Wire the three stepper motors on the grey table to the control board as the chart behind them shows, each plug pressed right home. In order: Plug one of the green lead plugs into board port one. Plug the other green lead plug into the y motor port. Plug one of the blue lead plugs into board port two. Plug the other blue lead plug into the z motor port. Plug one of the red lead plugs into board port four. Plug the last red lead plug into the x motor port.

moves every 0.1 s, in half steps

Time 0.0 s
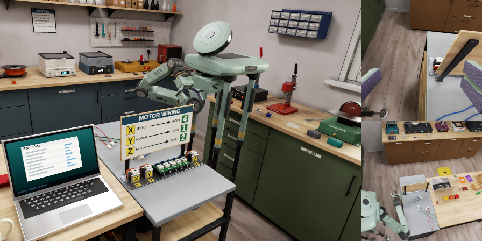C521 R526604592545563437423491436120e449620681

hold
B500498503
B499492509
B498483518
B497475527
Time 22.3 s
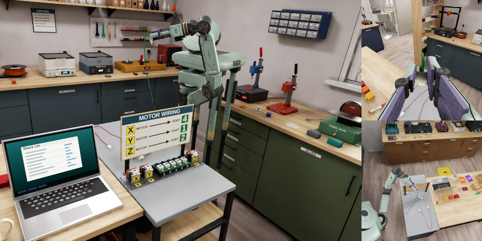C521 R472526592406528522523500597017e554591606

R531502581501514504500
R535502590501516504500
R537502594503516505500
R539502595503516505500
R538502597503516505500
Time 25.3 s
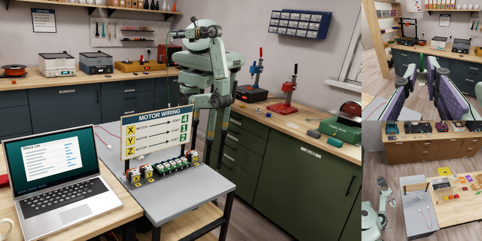C521 R494527647415517551551500586017e566604606

hold
hold
hold
hold
hold
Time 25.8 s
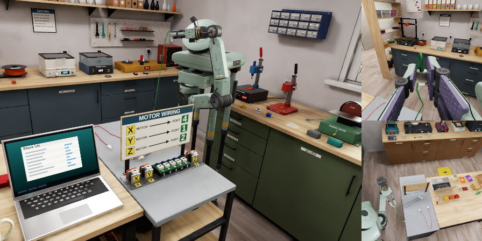C521 R494527647415517551551500586017e566604606

hold
hold
hold
hold
hold
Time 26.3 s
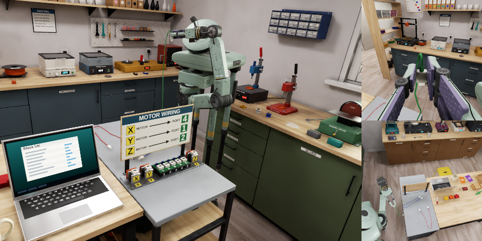C521 R494527647415517551551500586017e566604606

hold
hold
hold
hold
hold
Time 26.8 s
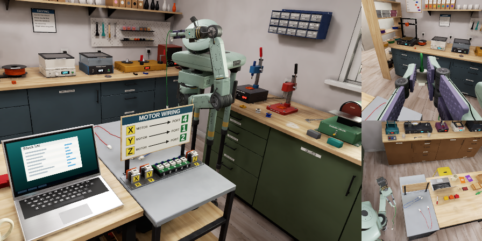C521 R494527647415517551551500586017e566604606

hold
hold
hold
hold
hold
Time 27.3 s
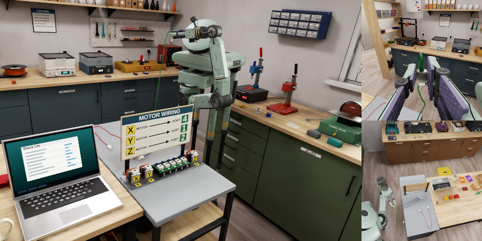C521 R494527647415517551551500586017e566604606

hold
hold
hold
hold
hold
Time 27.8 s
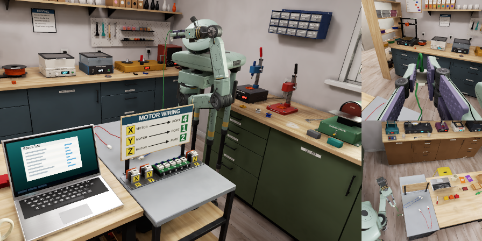C521 R494527647415517551551500586017e566604606

hold
hold
hold
hold
hold
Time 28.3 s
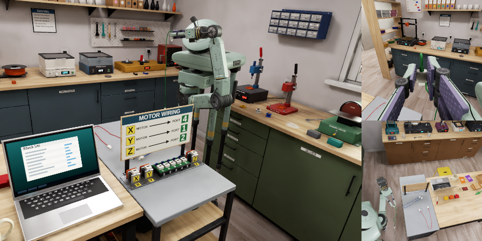C521 R494527647415517551551500586017e566604606

hold
hold
hold
hold
hold
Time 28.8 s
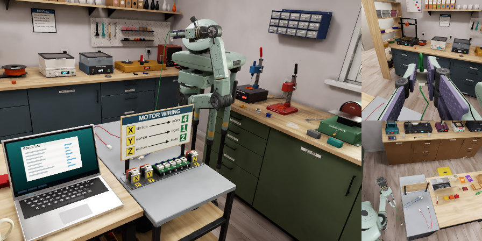C521 R494527647415517551551500586017e566604606

hold
hold
hold
hold
hold
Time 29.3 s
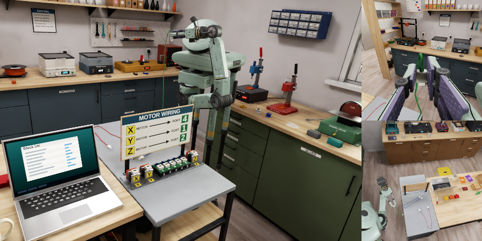C521 R494527647415517551551500586017e566604606

hold
hold
hold
hold
hold
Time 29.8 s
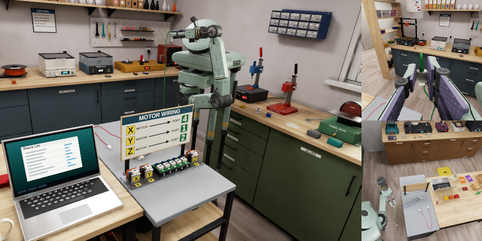C521 R494527647415517551551500586017e566604606

hold
hold
hold
hold
hold
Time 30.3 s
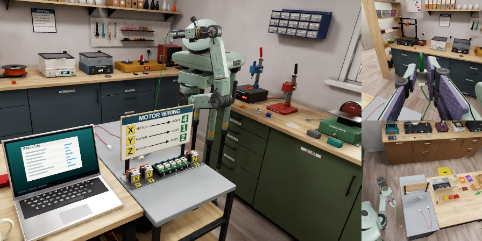C521 R494527647415517551551500586017e566604606

hold
hold
hold
hold
hold
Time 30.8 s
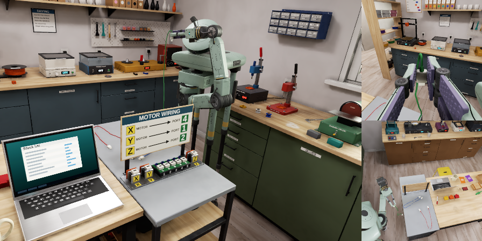C521 R494527647415517551551500586017e566604606

hold
hold
hold
hold
hold
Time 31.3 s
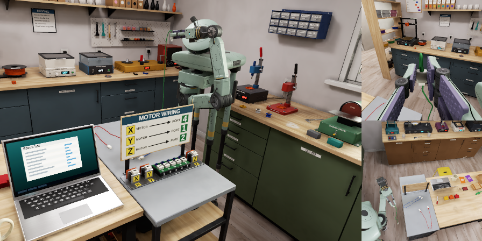C521 R494527647415517551551500586017e566604606

hold
hold
hold
hold
hold
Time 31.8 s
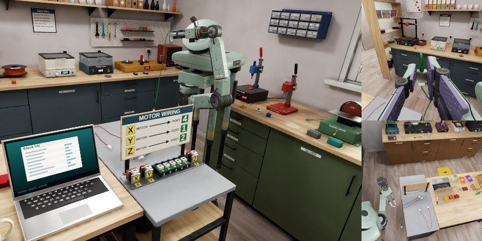C521 R494527647415517551551500586017e566604606

hold
hold
hold
hold
hold
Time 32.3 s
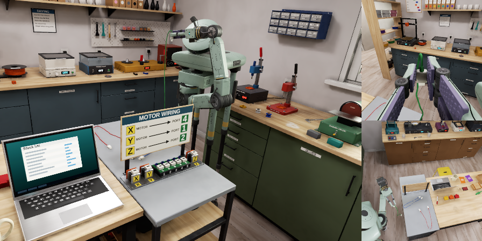C521 R494527647415517551551500586017e566604606

hold
hold
hold
hold
hold
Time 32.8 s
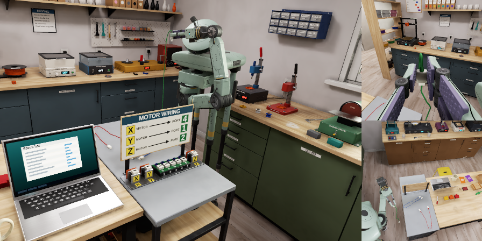C521 R494527647415517551551500586017e566604606

hold
hold
hold
hold
hold
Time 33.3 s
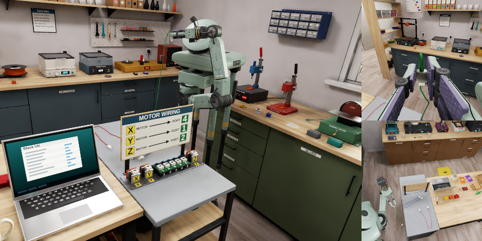C521 R494527647415517551551500586017e566604606

hold
hold
hold
hold
hold
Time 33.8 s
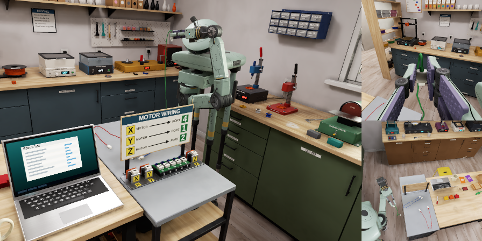C521 R494527647415517551551500586017e566604606

hold
hold
hold
hold
hold
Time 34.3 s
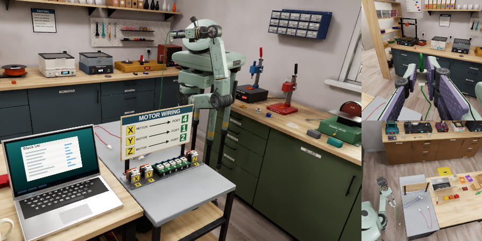C521 R494527647415517551551500586017e566604606

hold
hold
hold
hold
hold
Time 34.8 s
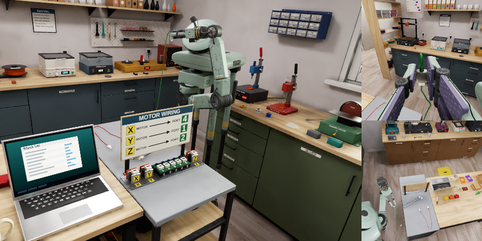C521 R494527647415517551551500586017e566604606

hold
hold
hold
hold
hold
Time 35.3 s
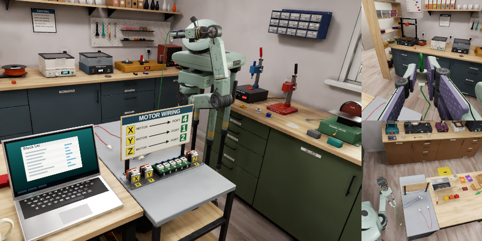C521 R494527647415517551551500586017e566604606

hold
hold
hold
hold
hold
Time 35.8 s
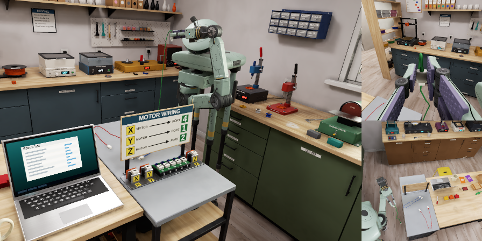C521 R494527647415517551551500586017e566604606

hold
hold
hold
hold
hold
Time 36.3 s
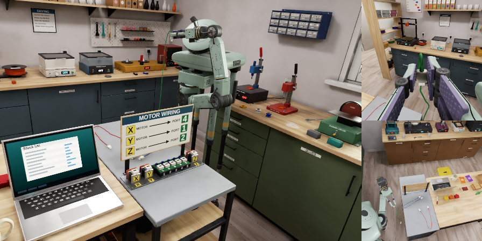C521 R494527647415517551551500586017e566604606

hold
B500501500
B501503501
B503505501
B505508502
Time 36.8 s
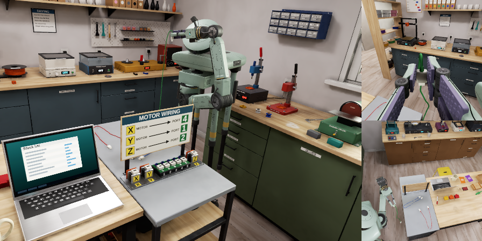C521 R495527647415517550551500586017e567604605

B506511503
B507515504
B508518505
B510521506
B512523507
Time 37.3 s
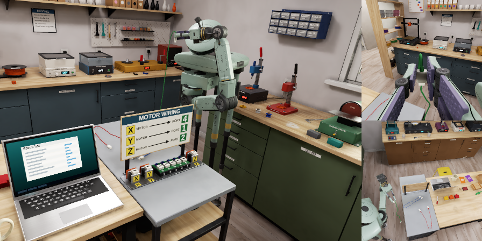C521 R500527638415517549550500587017e573604597

B513525507
B514528508
B515531508
B516533509
B517535510
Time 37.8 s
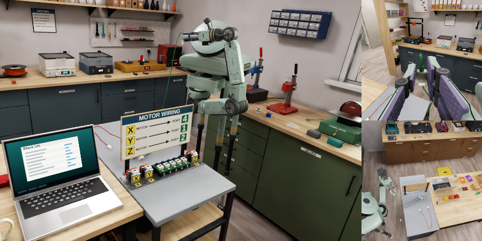C521 R511527621413517547547500588017e585604583

B518537510
B519539511
B520541511
B521542512
B521543512
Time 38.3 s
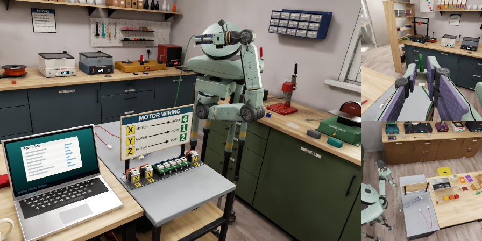C521 R527527599411517543544500590017e602604564

B521544512
B523547513
B523547513
B523546513
B523547513
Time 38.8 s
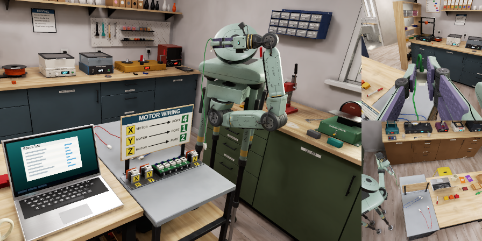C521 R546527575409517539539500592017e623604543

B523548513
B523548513
B524549513
B523547513
B523547513
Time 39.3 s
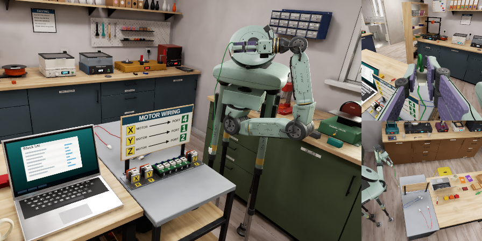C521 R567527550408517535535500594017e645604522

B522545513
B522544512
B521544512
B521543512
B520541512
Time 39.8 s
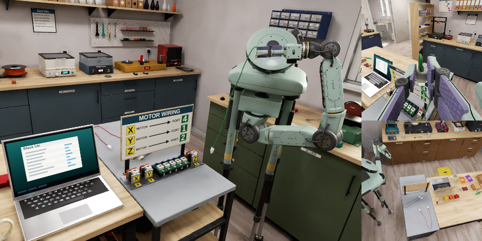C521 R588527528406517530531500595017e667604504

B519539511
B518537510
B517535509
B517533509
B515531509
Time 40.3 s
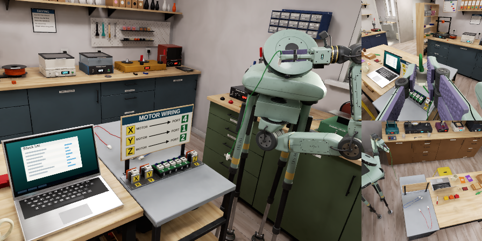C521 R605527511405517527527500596017e686604490

B514529508
B513526507
B511523506
B510520506
B509518505
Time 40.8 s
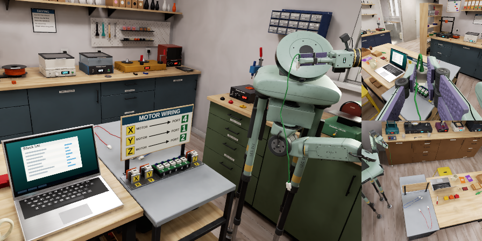C521 R618527499405517525525500597017e699604480

B508515504
B506512503
B504509503
B503506502
hold
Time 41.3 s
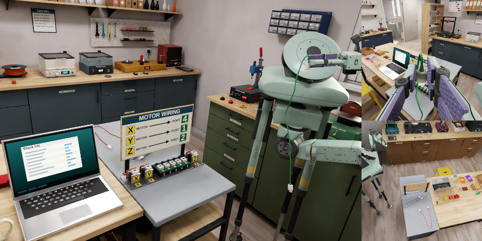C521 R624527494404517523524500597017e705604476

hold
hold
hold
hold
hold
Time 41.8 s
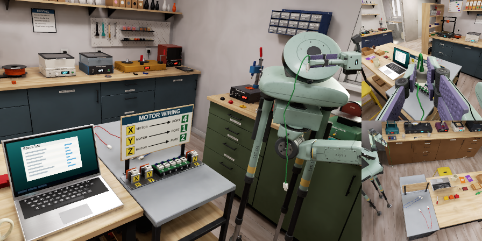C521 R624527494404517523524500597017e705604476

hold
hold
hold
hold
hold
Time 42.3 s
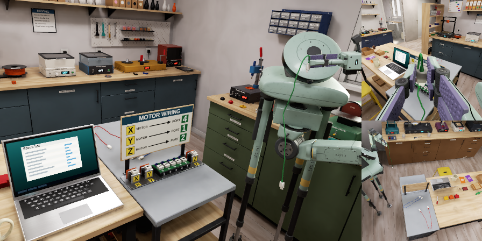C521 R624527494404517523524500597017e705604476

hold
hold
R484500500
R467500501
R457500502
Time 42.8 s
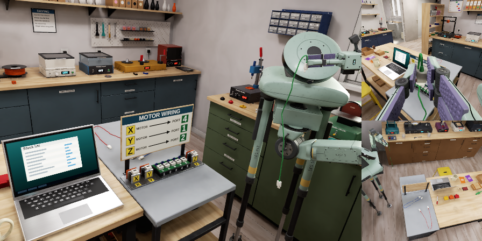C521 R620527494404517523524500597017e704603475

R453500501
R445502500500502500500
R435502501
R427502501
R419502502
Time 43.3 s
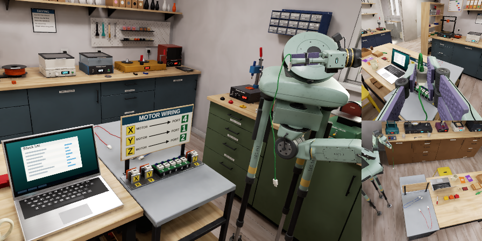C521 R605527494405518525525500597017e698600472

R407504503500502502500
R399506501
R393512499500502502500
R395516497500502500500
R400522495500504500500
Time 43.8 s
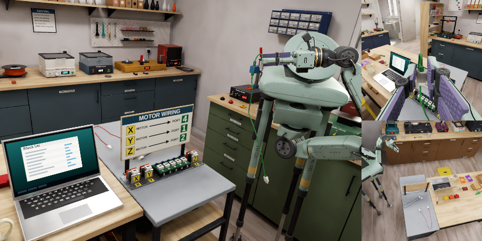C521 R579530495405518527527500596017e687593467

R402530490
R405538486500504502500
R412544483500506502500
R420552478500506500500
R425560473500508500500
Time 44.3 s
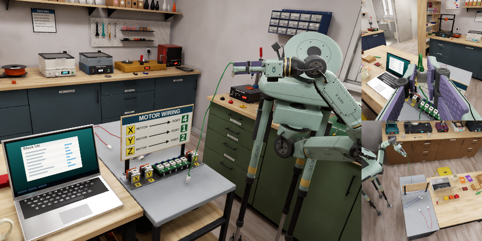C521 R554540492407518531532500595017e674593460

R432568470500510500500
R436576466502512500500
R441584463500514500500
R445586460500516500500
R452588457500518500500
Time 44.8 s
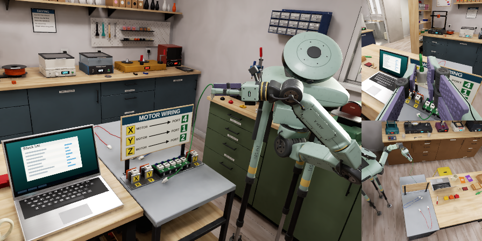C521 R538560483411517542543500590017e661608451

R456590455500520500500
R456594453500522500500
R457594451500524500500
R459592452500524500500
R459592450500524500500
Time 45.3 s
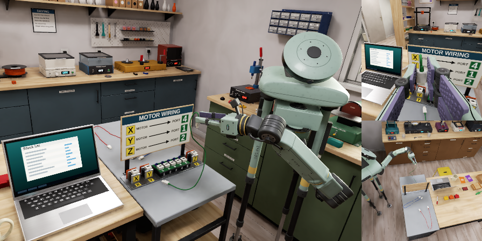C521 R526584471422517560561500579017e644630446

R462586454500522498500
R466578459498520498500
R473562466498518500500
R479544475500512500500
R488524486
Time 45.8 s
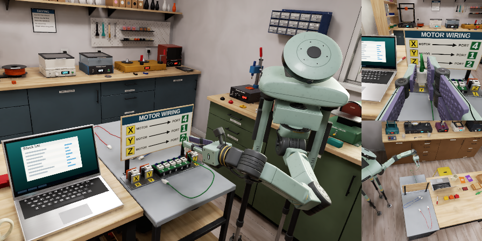C521 R518603461433517573574500568017e630639447

hold
R500500500498500500500
hold
hold
hold
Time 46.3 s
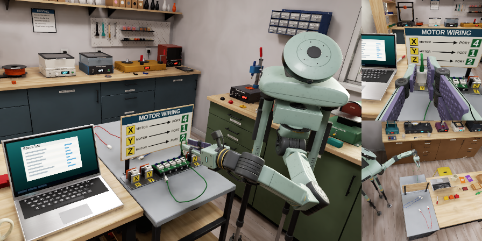C521 R518604460434517573574500567017e629639447

hold
hold
hold
hold
hold
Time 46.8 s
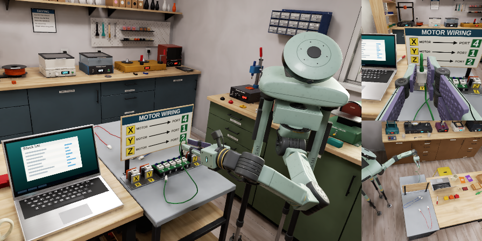C521 R518604460434517573574500567017e629639447

hold
hold
hold
hold
hold
